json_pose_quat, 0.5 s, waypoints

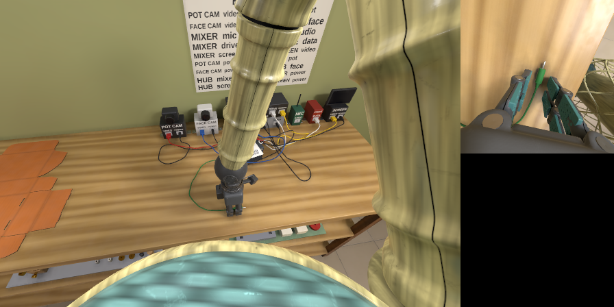R 428 9 27, 1 -4 -100, -98 -19 -1, 33. Base. Head 3 48. Camera 129 4 640, 67 3 -75, 5 -100 0
{"arm": {"position": [0.428, 0.009, 0.027], "rotation": [0.010, 0.770, -0.638, 0.016], "gripper": 0.033}, "base": [0.000, 0.000, 0.000], "head": [0.051, 0.841]}

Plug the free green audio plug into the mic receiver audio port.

{"arm": {"position": [0.427, 0.012, 0.027]}}
